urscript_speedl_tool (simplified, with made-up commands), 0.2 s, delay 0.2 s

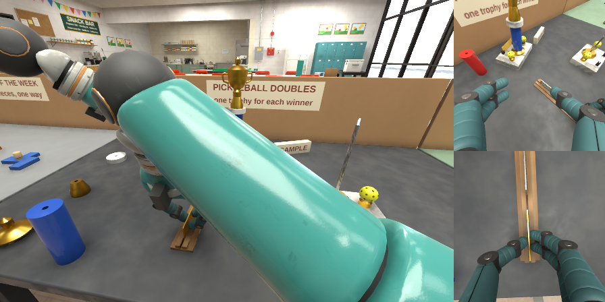R -69 251 246, 5 96 29, 99 -1 -16, 2, tips 0 -10 145, 12 8 147, -12 9 147. L -142 133 392, 64 63 43, 55 1 -83, 67, tips 0 43 145, 12 -42 147, -12 -41 147. Base. Head 9 26. Camera 1049, 0 44 90, 100 0 0

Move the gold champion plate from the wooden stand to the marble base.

right: speedl(in_tool([0.007, 0.001, -0.024, 0.00, 0.00, 0.00]), a=5)
right: rq_move(255)
right: set_thumb([0.000, 0.017, -0.012])
right: set_index([0.000, -0.019, -0.010])
right: set_middle([0.000, -0.012, -0.008])
left: speedl(in_tool([0.000, 0.000, 0.000, 0.00, 0.00, 0.00]), a=5)
left: rq_move(118)
left: set_thumb([0.000, 0.000, 0.000])
left: set_index([0.000, 0.000, 0.000])
left: set_middle([0.000, 0.000, 0.000])
set_base([0.000, 0.000, 0.00])
set_head([0.00, 0.00])
